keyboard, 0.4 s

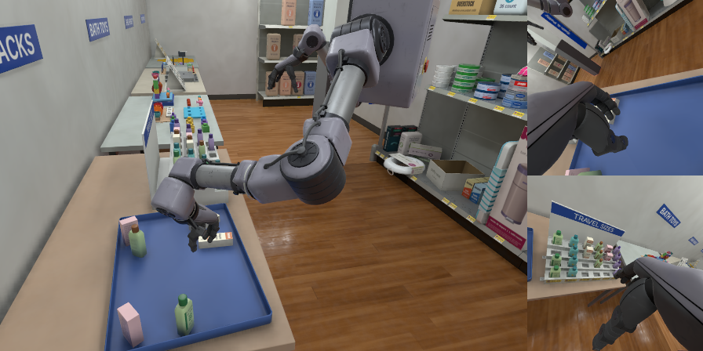R 88 274 1376, 0 100 0, -88 0 48, 96, tips 15 -12 123, 26 105 124, 5 106 125, -16 106 122, -40 102 103. L -152 558 713, -18 98 11, -54 0 -84, 39, tips 15 -20 125, 23 -74 125, 5 -73 125, -11 -40 66, -27 -38 59. Base. Camera 742, 1 44 90, 100 -3 0

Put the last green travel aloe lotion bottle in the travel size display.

L> a19 f25 s97 i1 e4 j1
